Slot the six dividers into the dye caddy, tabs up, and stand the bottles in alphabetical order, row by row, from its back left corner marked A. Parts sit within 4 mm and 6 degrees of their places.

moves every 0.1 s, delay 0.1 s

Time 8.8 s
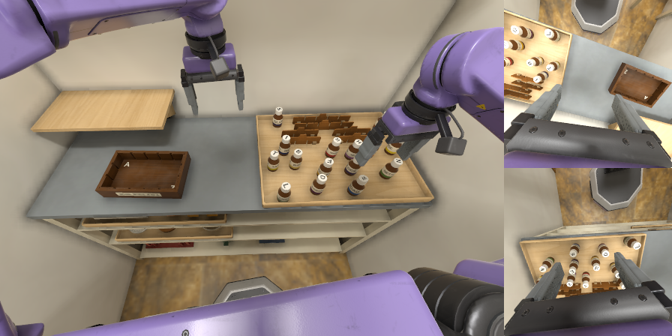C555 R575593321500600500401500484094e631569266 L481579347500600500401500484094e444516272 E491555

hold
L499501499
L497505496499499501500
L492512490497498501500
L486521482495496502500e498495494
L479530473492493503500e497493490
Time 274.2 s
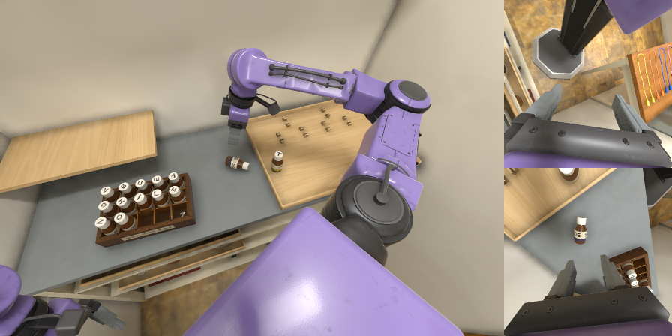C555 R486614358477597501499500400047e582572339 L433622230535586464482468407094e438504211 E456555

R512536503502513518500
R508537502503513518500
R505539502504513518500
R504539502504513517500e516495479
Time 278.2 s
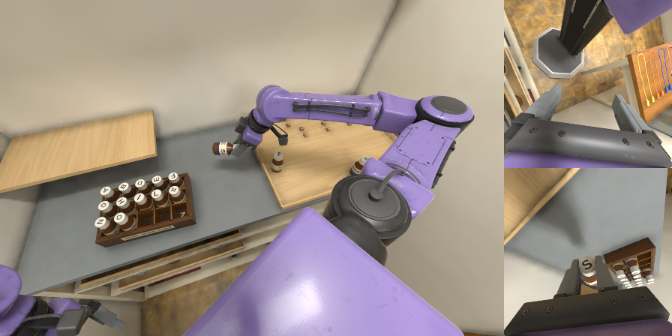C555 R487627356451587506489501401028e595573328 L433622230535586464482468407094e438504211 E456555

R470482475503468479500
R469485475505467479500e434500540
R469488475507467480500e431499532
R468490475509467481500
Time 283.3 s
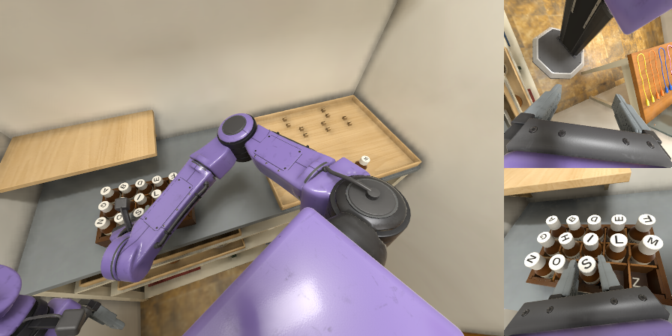C555 R419640307460562568586500551037e495587332 L433622230535586464482468407094e438504211 E456555

R501491500
R501478500
R508469508499502500500e508485510
R522468521498504499500e522485520
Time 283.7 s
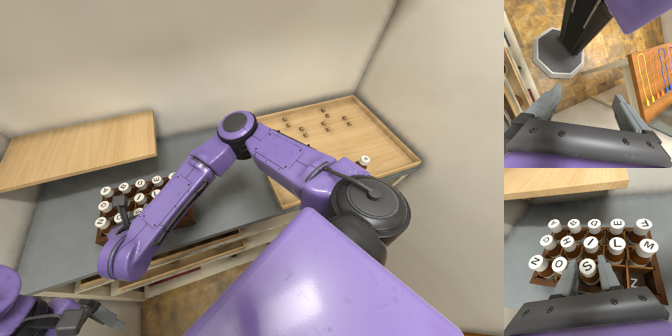C555 R420636307460562568586500551037e495586332 L433622230535586464482468407094e438504211 E456555

R537474534496508498500e535485528
R548482542493512496500e542485529
R553489544490516495509e547485528
R554494543488519495500e550488525
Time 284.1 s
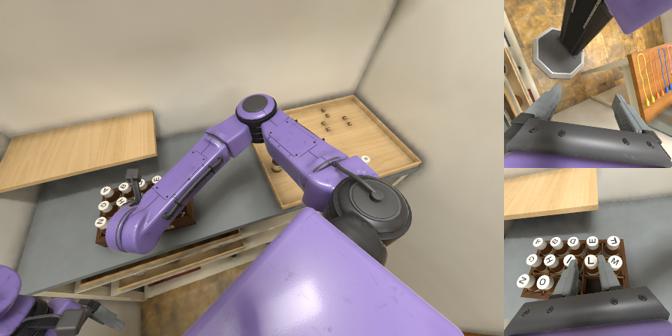C555 R432628318468567567590500543039e505581340 L433622230535586464482468407094e438504211 E456555

R554497542487520495500e551487521
R556499540487521496500e553490517
R557499539486521496500e559491515
R559500536486521497500e560493510
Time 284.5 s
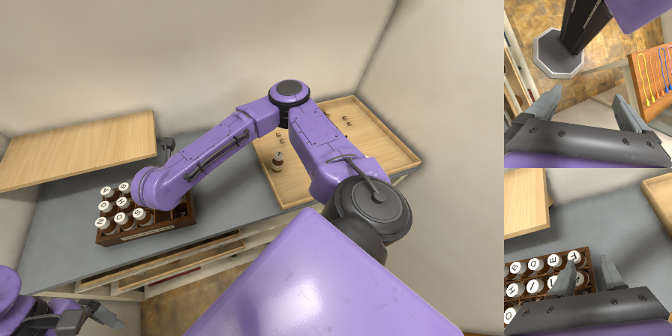C555 R448627331484577562597501524046e523577349 L433622230535586464482468407094e438504211 E456555

R560500534486520498500e565494506
R561501531486520499500e566497500
R562501529486520500500e569497495
R563502526486521501500e570497489
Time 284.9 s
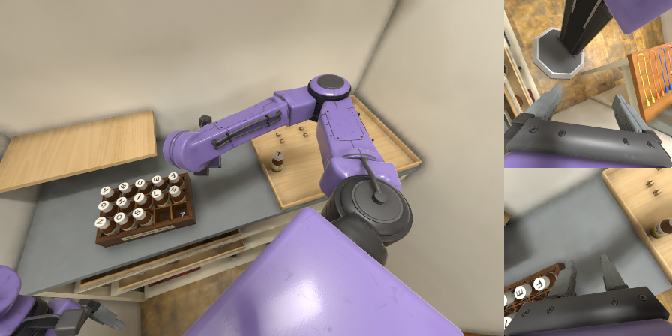C555 R471627344500587549600501498046e545575351 L433622230535586464482468407094e438504211 E456555

R564503524487521501500e568499483
R565502521487520502500
R566503520487520502500
R566503518487520504500
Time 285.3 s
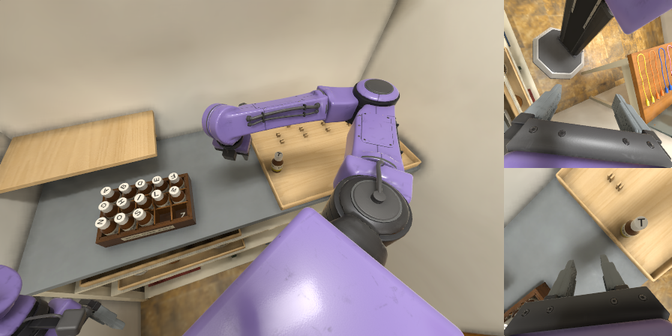C555 R493627352508594533597501474046e568575346 L433622230535586464482468407094e438504211 E456555

R565505516488519504500
R564506514490516504500
R556508512493511503500
R544511510496507502500
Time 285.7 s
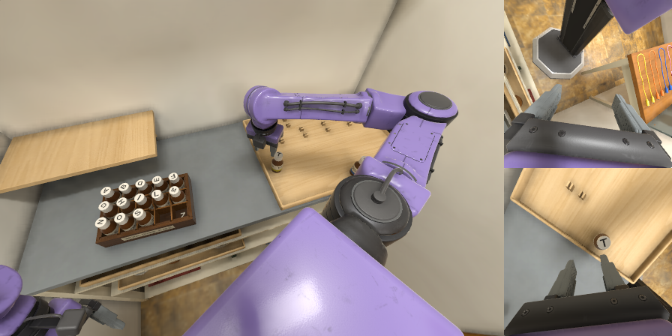C555 R515629358508598518589501455046e590573333 L433622230535586464482468407094e437504211 E456555

R529512506
R515512503
R505508501
hold
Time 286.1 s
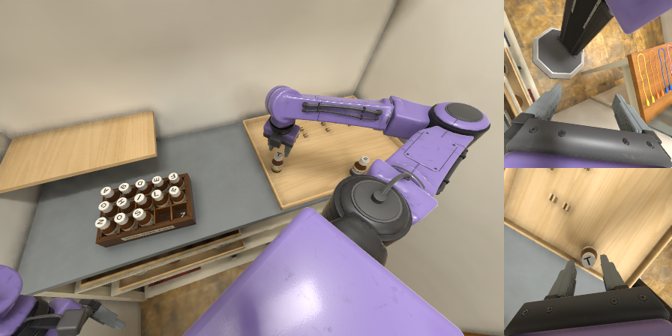C555 R524633360508598516587501451046e599573323 L433622230535586464482468407094e437504211 E456555

R500502500
hold
hold
hold
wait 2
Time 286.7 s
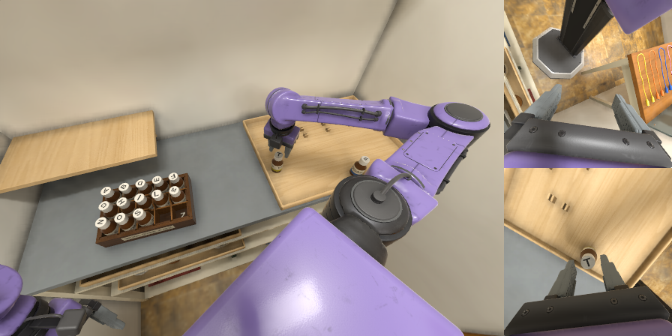C555 R525634360508598516587501451046e599573323 L433622230535586464482468407094e438504211 E456555

R500507501499500499500
R499515501
R499521501
R500522500
R500517500
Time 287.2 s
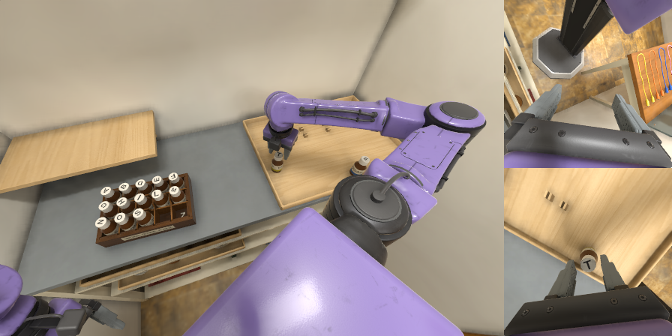C555 R524638361509599515587499451046e598573325 L433622230535586464482468407094e438504211 E456555

R500512499
R500506500
hold
hold
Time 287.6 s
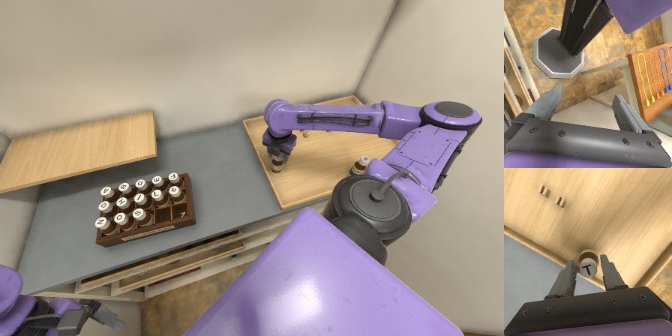C555 R524643360509599515587499451046e597573325 L433622230535586464482468407094e437504211 E456555

R500500500500500500460
R500500500500500500460
R500500500500500500460
hold
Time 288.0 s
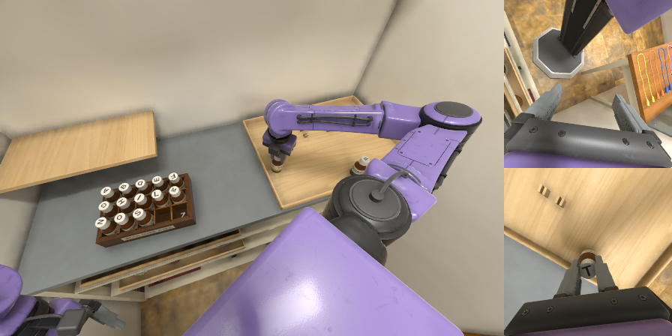C555 R524643361509599515587499451028e597573325 L433622230535586464482468407094e438504211 E456555

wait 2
R500486500
R498472499
R491457495500502500500
R482451489500504500500
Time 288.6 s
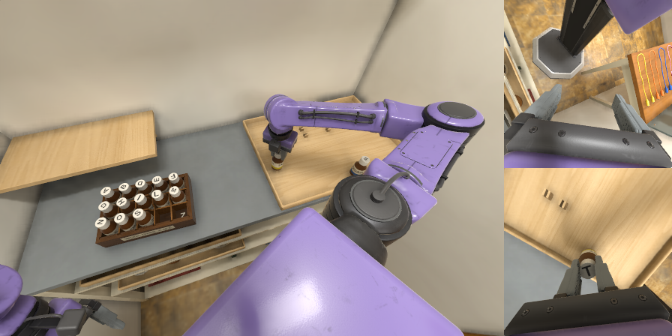C555 R524638360509599515587500451028e598573325 L433622230535586464482468407094e437504211 E456555

R469453482500507500500
R458460476500510500500
R449470472500513500500
R445477470500514500500
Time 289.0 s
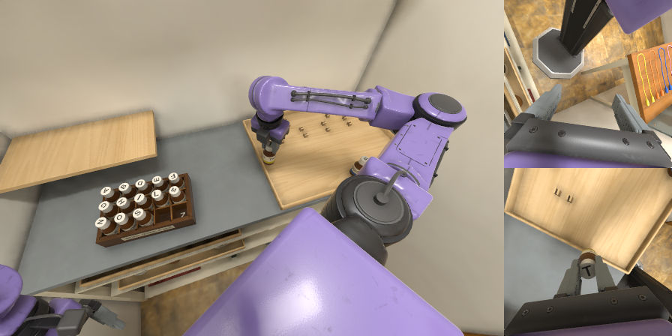C555 R513622354510599514582500443028e592573331 L433622230535586464482468407094e437504211 E456555

R444483468500515500500e441498539
R443487467499515500500
R443491467499515500500
R442493467500515500500
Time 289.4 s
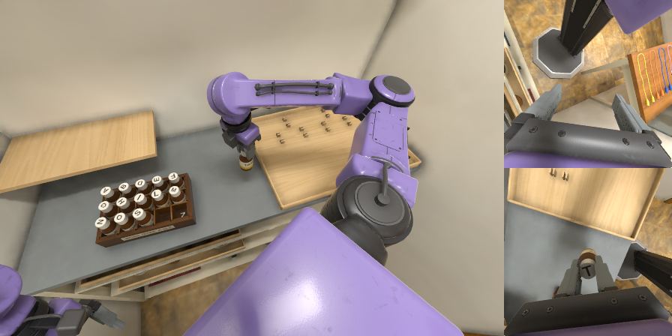C555 R497617345512598512572500431028e573571344 L433622230535586464482468407094e438504211 E456555

R442495467500515500500
R442496467500515501500e433488510
R442498467500515501500e433490504
R442499467500515501500e435491499
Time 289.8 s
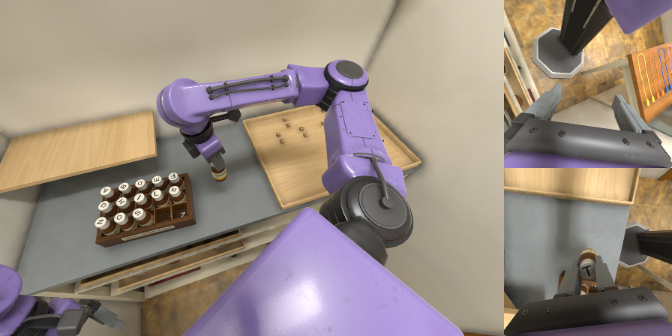C555 R477615334515598510559499419028e549567350 L433622230535586464482468407094e438504211 E456555

R442499467500515501500e434490493
R442499467501515501500e437489488
R442500467501515501500e438492483
R443503468500514501500e441495479
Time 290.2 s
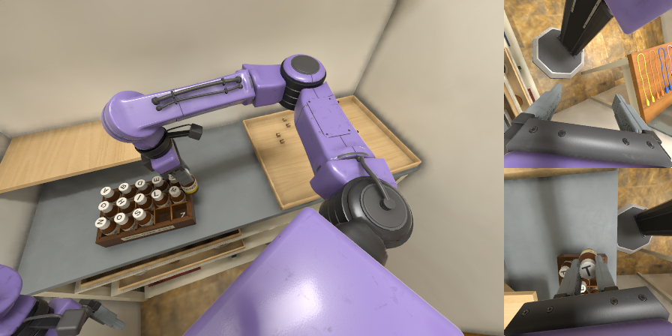C555 R454614321517598507542500409028e526563349 L433622230535586464482468407094e438504211 E456555

R446510470500512501500e446501477
R452517473500509502500e454507478
R466525481500506502500e467516484
R480528490
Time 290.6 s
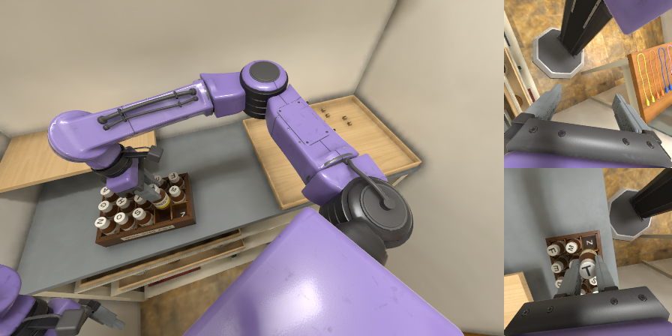C555 R437618310517598505529500404028e506562341 L433622230535586464482468407094e438504211 E456555

R492523497
R498516500
hold
hold
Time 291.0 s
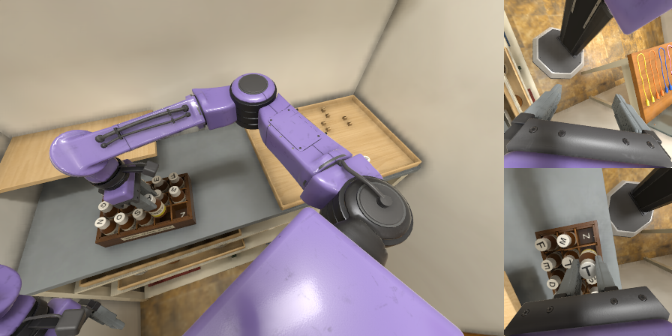C555 R433625309516599504527500404028e501567339 L433622230535586464482468407094e438504211 E456555

hold
hold
hold
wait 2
R500504500
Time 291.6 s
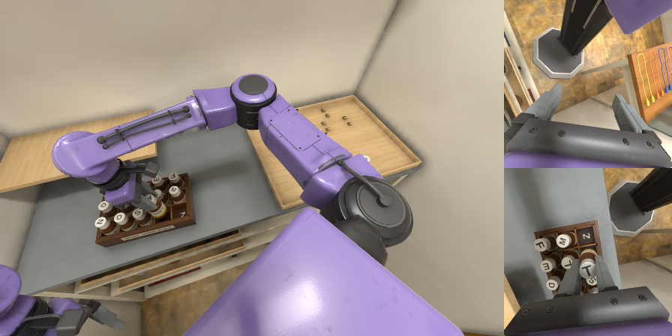C555 R433626309516599504527500404028e502568339 L433622230535586464482468407094e438504211 E456555

R499508500500501499500
R499513500
R500516500
R500519500e500515501
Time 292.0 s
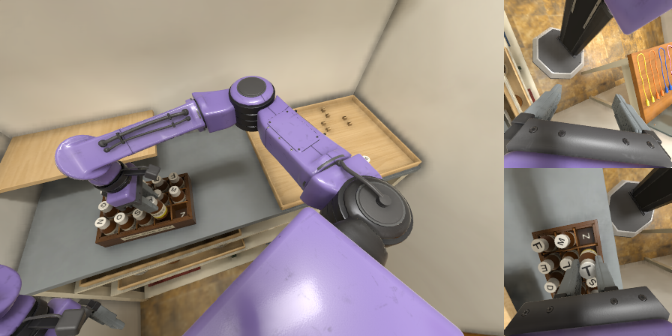C555 R433629309517598504527500404028e501569339 L433622230535586464482468407094e438504211 E456555

R500522500
R500524501
R500524500
R500520500
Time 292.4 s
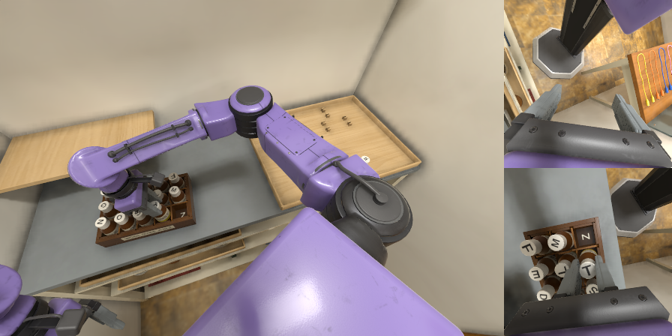C555 R433636309517598504526500404028e501574338 L433622230535586464482468407094e438504211 E456555

R500513500
R501507500
hold
hold
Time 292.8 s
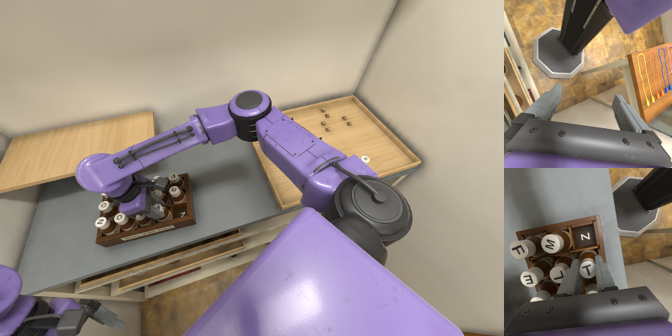C555 R433641309517599505527500404028e500577339 L433622230535587464482468407094e437504211 E456555

hold
R500504500500500500510
R500504500500500500509
hold
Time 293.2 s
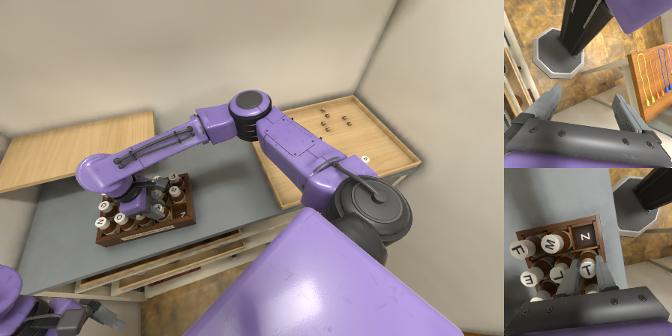C555 R433641309517599505527500404030e501577339 L433622230535586464482468407094e437504211 E456555

hold
R501492500
R501478500e500489501
R509469505e510485508
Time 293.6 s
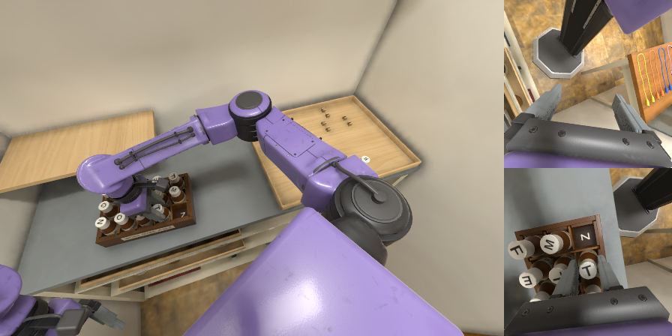C555 R433640309517598505527500404037e501577338 L433622230535586464482468407094e438504211 E456555

R525468515500501500500e525481515
R541474524500504500500e543482523
R552482530500507499500e554485525
R557488532500511499509e560490523
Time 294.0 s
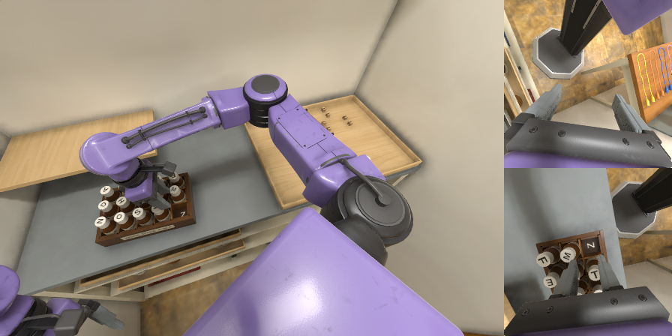C555 R442630314516599504524500403037e508570343 L434622230535586464482468407094e438504211 E456555

R559493533500514499500e563495519
R560496532500515499500e565495514
R560497532499516499500e568497509
R561498530499517499500e567498503
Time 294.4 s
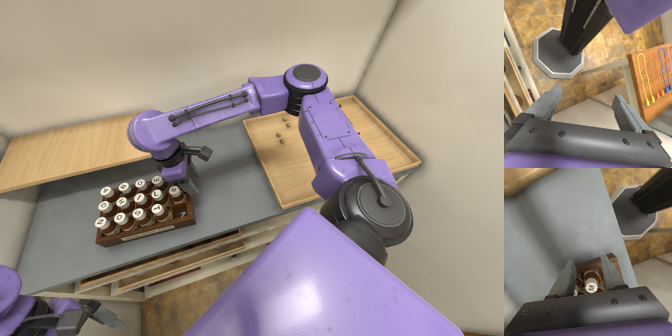C555 R462628325516599502509501400046e530568350 L433622230535586464482468407094e438504211 E456555

R562498529499517499500e570502498
R562499528500517499500e568502492
R562500527500517499500e568505487
R563501525500517499500e567505480
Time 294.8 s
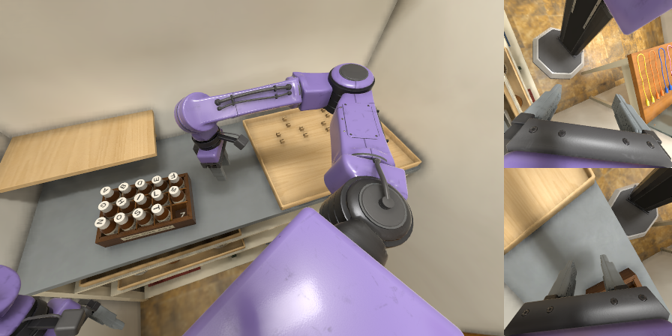C555 R480627334516599498491500400046e553568350 L433622230535586464482468407094e438504211 E456555

R564500524500517499500e566506475
R565500522500517499500e563509470
R565500520500517499500
R565501518500517499500
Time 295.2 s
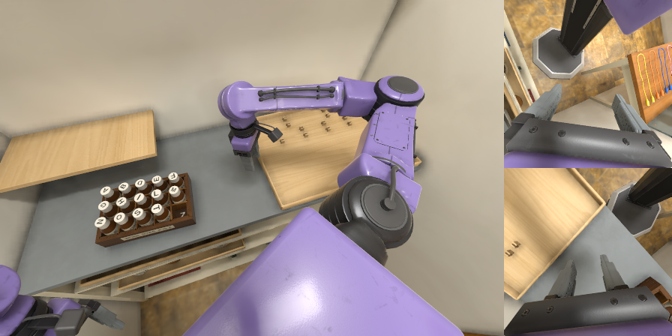C555 R504627344515599495469499405046e577571342 L433622230535586464482468407094e438504211 E456555

R566501516500517499500
R566500515500517499500
R567500513500517499500
R567500511500517499500
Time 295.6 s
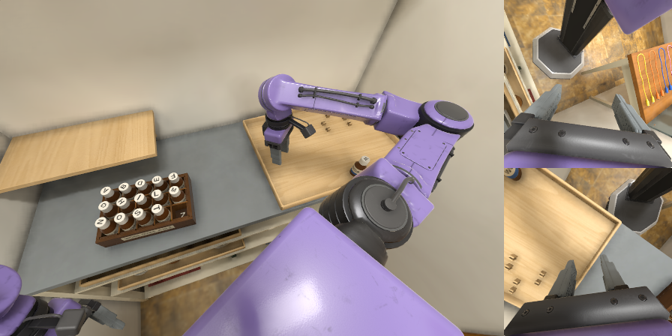C555 R526627349514599492451499413046e596575327 L433622230535586464482468407094e438504211 E456555

R568501510500517499500
R568501508500516498500
R568502506499517498500
R568502505499517499500
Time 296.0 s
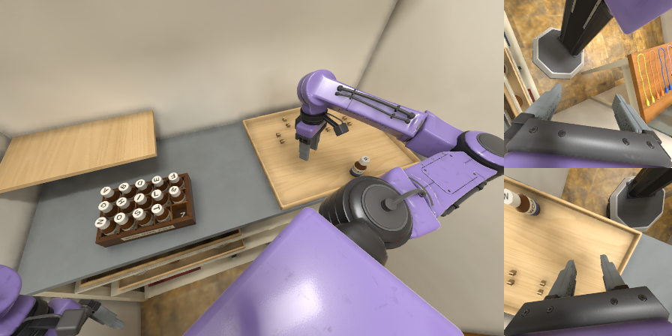C555 R549627353512599489435499424046e607579309 L433622230535586464482468407094e438504211 E456555

R568502504500517499500
R568502503500516499500
R569503502500515499500
R568504501500513499500
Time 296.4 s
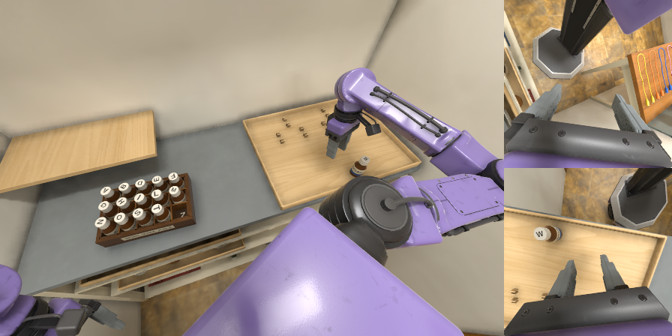C555 R572628354510599486421499439046e612581294 L433622230535586464482468407094e438504211 E456555

R565506500500510499500e502512472
R557508500500507499500e500515479
R545511499
R529512499
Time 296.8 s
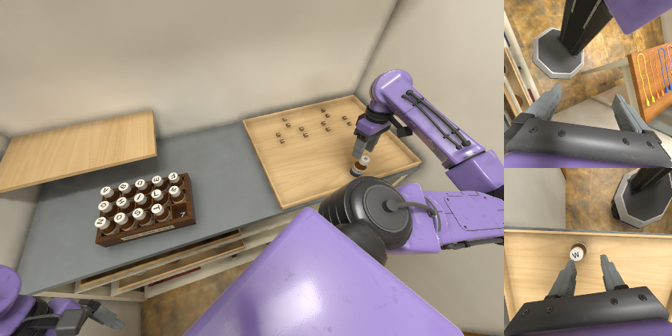C555 R593630355508599485414499448046e613584284 L433622230535586464482468407094e438504211 E456555

R515511500
R506508500
hold
R500502500
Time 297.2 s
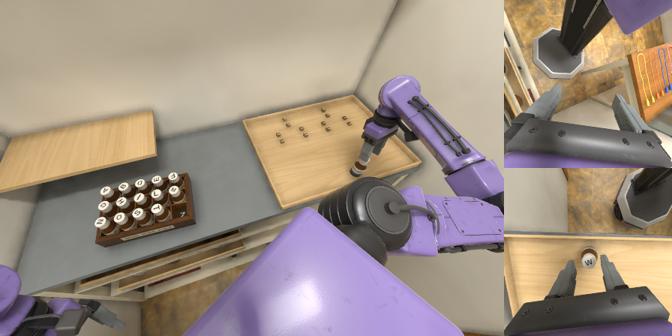C555 R599633355509598485414500449046e613588282 L433622230535586464482468407094e438504211 E456555

hold
hold
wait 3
R499507500
R499515500
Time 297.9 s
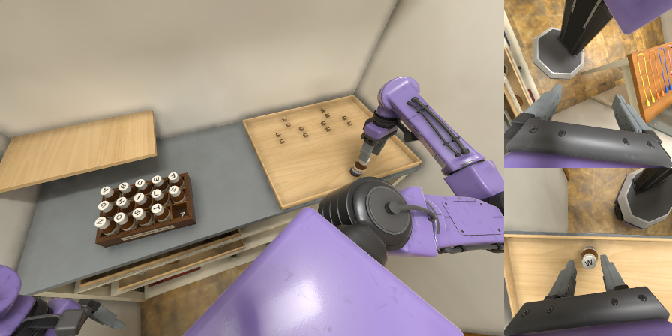C555 R599634355509598485414500449046e613588281 L433622230535586464482468407094e438504211 E456555

R499521499
R500521500e496516498
R500517500
R500512500
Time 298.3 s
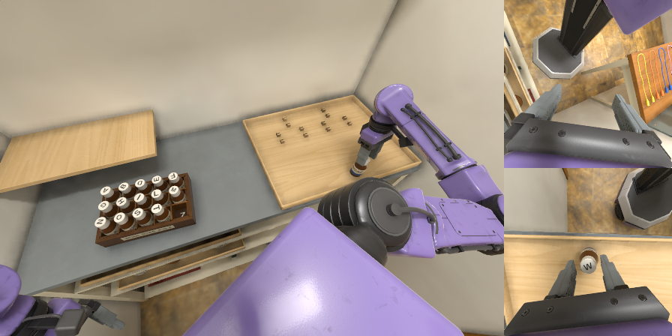C555 R599639355509598485414500449046e612592281 L433622230535586464482468407094e438504211 E456555

hold
R500503499
hold
R500500500500500500460
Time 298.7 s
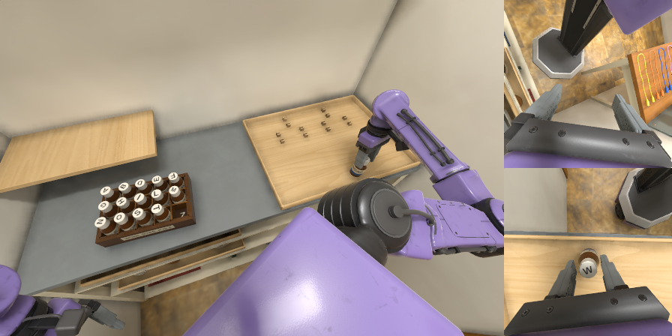C555 R599643355509598485414500449046e611594281 L433622230535586464482468407094e438504211 E456555

R500500500500500500460
R500499500500500500462
hold
hold
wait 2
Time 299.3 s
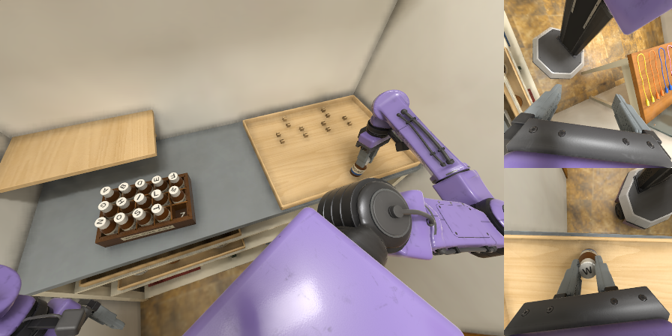C555 R599643355509598485414500449028e611594281 L433622230535586464482468407094e438504211 E456555

R499486500
R497471500
R485458500500498500500e506472507
R470455500500496500500e505469513
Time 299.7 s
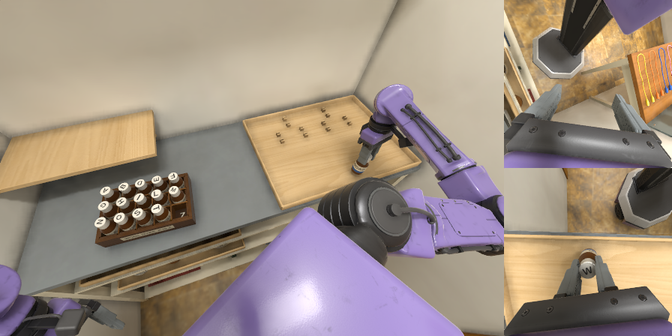C555 R598637354509599485414500449028e612591281 L433622230535586464482468407094e438504211 E456555

R454461501500493500500
R443470501500490500500
R436479500499486500500
R434484499499484500500
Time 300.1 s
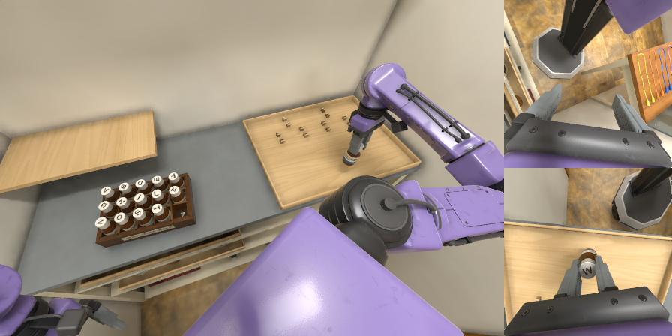C555 R583624355511599487419501441028e614581286 L433622230535586464482468407094e438504211 E456555

R432489498499483501500
R432491497500482501500e489493542
R431494496500482501500e485497546
R432495495500482501500
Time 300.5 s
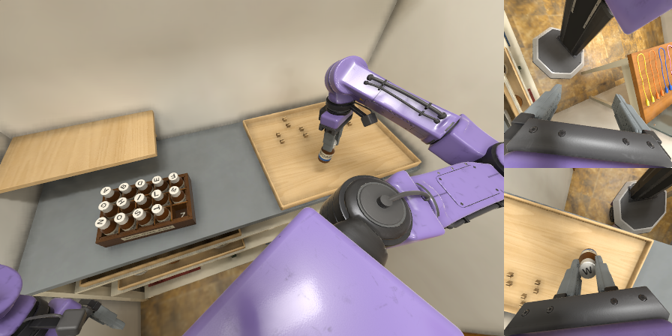C555 R563621354513598488431500428028e611576299 L433622230535586464482468407094e438504211 E456555

R432497493500482500500
R432498491500482500500
R432499488500482501500
R432499486500482501500
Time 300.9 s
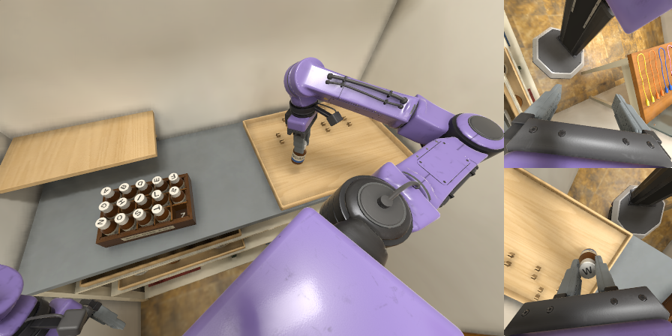C555 R536620352516598491450500413028e604574317 L433623230535586464482468407094e437504211 E456555

R433499484500483501500
R433499482500483501500
R434500480500482501500
R434500478500482501500e442496539
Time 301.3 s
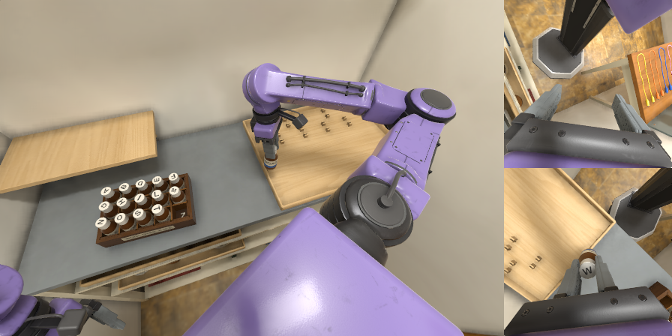C555 R514620346517598494469500405028e589572334 L433623230535587464482468407094e437504211 E456555

R435500476500482501500e438497534
R436500474500482501500e434499529
R437500472500482501500e431498523
R437500470500482501500e432500518
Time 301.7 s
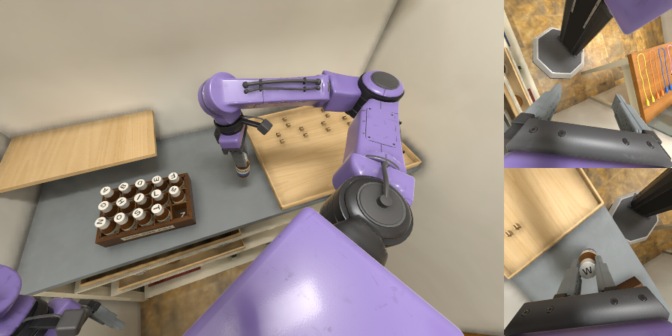C555 R492619338518598498490500400028e568570346 L433622230535587464482468407094e438504211 E456555

R438501469500482501500
R439501468500482501500
R439502467500483501500e431502500
R440503466501485501500e431504494
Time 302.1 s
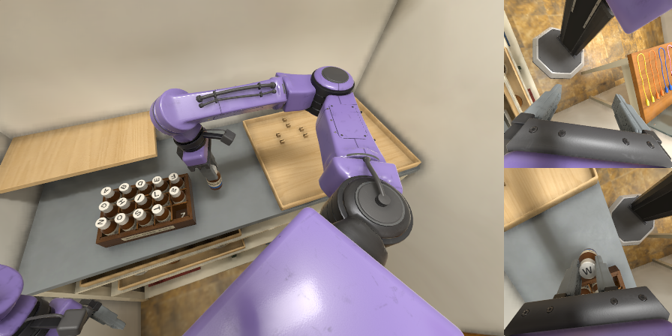C555 R471620327518598502512500401028e544570351 L433623230535586464482468407094e438504211 E456555

R442505465500488501500e434505489
R446506467500491501500e439505485
R456510473500494501500
R469513481
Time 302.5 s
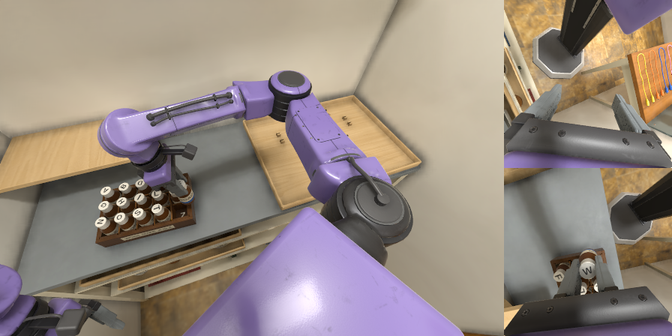C555 R451622316518598504525499403028e521571348 L433622230535586464482468407094e438504211 E456555

R483513490
R493511497
hold
hold
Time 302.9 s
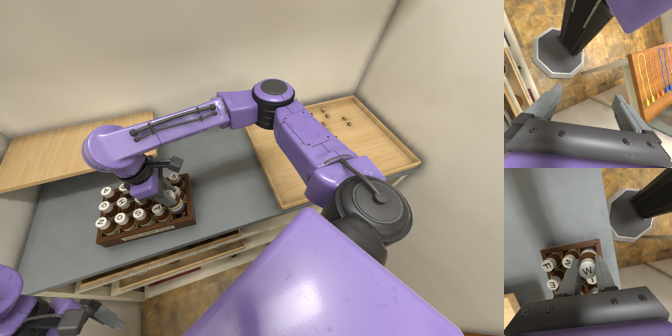C555 R445626312517598505527500404028e512574345 L433623230535586464482468407094e438504211 E456555

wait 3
R500500500
hold
hold
R499504499
R499508499
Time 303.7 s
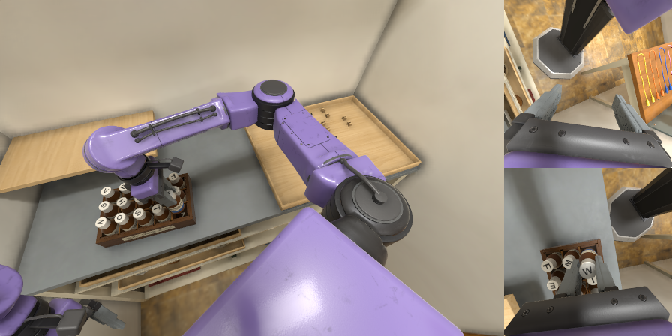C555 R445627312517598505527500404028e512574345 L433623230535586464482468407094e437504211 E456555

R499513499
R500515500e499513499
R500519500
R500522500
